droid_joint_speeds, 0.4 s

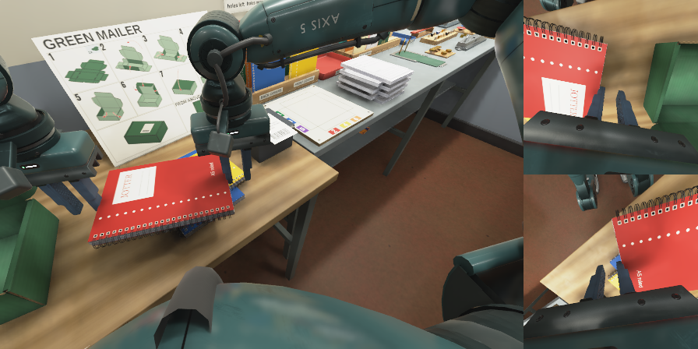R joints 119 21 -109 107 -65 77 -102, 388 -46 108, -2 -2 -100, 1 100 -2, 22. L joints 127 50 -120 120 110 -80 62, 383 205 107, -1 1 -100, 0 100 1, 22. Torso joints 268. Base. Head -14 46. Camera 108 -21 397, 67 -17 -72, -24 -97 0

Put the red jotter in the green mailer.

[0.00, 0.01, 0.00, 0.00, 0.00, 0.00, -0.01, 0.78, 0.00, -0.01, 0.00, -0.01, 0.00, 0.00, 0.00, 0.78, 0.000, -0.016, 0.070, 0.066, 0.00, 0.00]
